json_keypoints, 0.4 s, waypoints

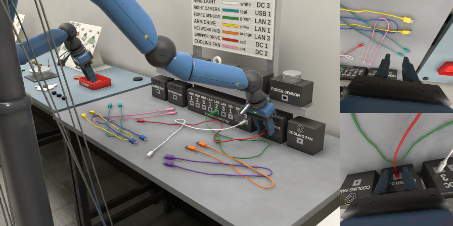R 605 -471 52, 41 0 -91, 1 100 0, 34. L 306 225 175, 34 -5 -94, 13 99 0, 34. Base. Camera -470 -1243 654, 59 72 -38, 76 -65 -5
{"right": {"points": [555.7, -470.3, 161.0, 605.2, -497.4, 51.8, 605.6, -443.7, 51.8]}, "left": {"points": [265.6, 230.8, 287.8, 309.9, 251.9, 175.0, 303.0, 198.5, 175.2]}, "base": [0.0, 0.0, 0.000]}

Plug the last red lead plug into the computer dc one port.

{"right": {"points": [550.8, -470.5, 165.5, 600.9, -497.9, 56.6, 601.2, -444.0, 56.5]}, "left": {"points": [265.0, 231.1, 287.8, 309.3, 252.0, 175.1, 302.4, 198.7, 175.2]}, "base": [0.1, 0.0, 0.000]}
